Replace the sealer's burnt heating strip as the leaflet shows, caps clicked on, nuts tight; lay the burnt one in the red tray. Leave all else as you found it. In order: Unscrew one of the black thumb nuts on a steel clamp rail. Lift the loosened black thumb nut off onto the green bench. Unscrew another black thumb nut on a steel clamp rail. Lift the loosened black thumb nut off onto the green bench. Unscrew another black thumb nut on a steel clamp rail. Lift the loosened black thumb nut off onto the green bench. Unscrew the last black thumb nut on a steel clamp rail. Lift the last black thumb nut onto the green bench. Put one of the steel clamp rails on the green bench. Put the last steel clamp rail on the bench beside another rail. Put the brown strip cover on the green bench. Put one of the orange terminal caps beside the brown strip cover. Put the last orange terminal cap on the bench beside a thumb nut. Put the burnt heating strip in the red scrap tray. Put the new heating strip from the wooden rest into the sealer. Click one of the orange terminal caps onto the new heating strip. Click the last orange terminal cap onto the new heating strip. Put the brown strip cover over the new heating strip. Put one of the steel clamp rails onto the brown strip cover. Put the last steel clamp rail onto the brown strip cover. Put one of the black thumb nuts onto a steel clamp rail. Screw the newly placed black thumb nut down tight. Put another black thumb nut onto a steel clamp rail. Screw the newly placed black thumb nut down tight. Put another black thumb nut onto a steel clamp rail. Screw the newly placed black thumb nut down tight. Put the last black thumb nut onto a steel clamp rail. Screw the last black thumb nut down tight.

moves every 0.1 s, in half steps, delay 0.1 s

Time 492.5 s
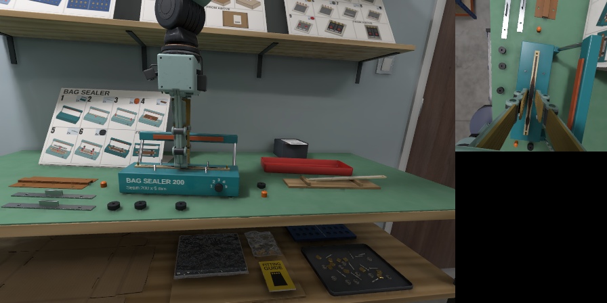C513 R467532387500600500500500600024e535361344

hold
hold
R500502500500500500490
R500502500500500500490
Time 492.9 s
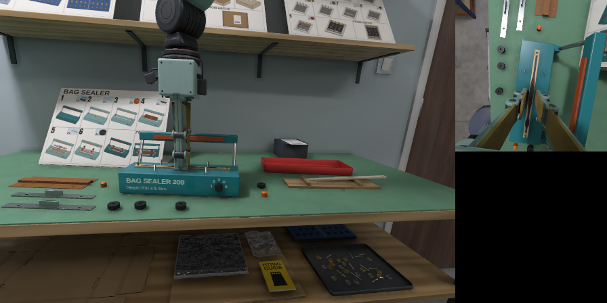C513 R467534387500600500500500600024e535362345

R500502500500500500490
R500502500500500500492
hold
hold
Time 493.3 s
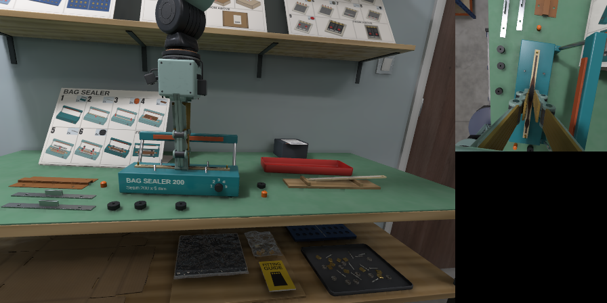C513 R467534387500600500500500600013e534362345

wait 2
R500490500
R500478500
R500468500
R502464501
